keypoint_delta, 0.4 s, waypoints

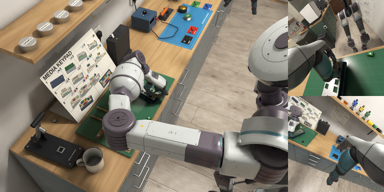R 485 692 1161, 0 100 0, -86 0 51, 119, tips 21 -14 152, 30 130 154, 6 130 155. L 74 1059 889, 0 100 0, -99 0 12, 2, tips 24 -41 132, 27 -73 135, 9 -54 88. Camera 1097, 1 77 64, 100 -1 0

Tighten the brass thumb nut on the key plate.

R500500500t500500500i500500500 L501499499507500505495500496t502488494i503514493m500500493
